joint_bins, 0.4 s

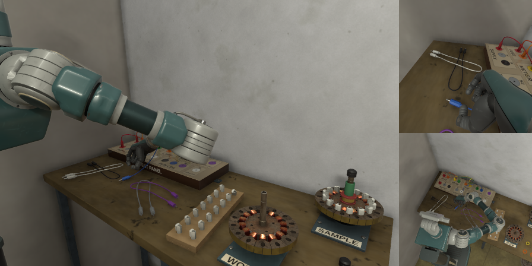R joints 50 45 -72 101 100 -56 -17, 407 -11 43, -46 20 -87, 41 91 0, 12, tips 17 28 106, 17 66 108, 6 43 74, -10 41 66, -21 39 60. Torso joints 759. Base. Camera -244 -690 439, 84 47 -28, 48 -88 -3

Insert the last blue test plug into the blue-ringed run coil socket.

125 129 127 131 122 134 132 32 128 128 128 128 128 128 128 128 128 128 128 128 128 128 128 128 128 128 128
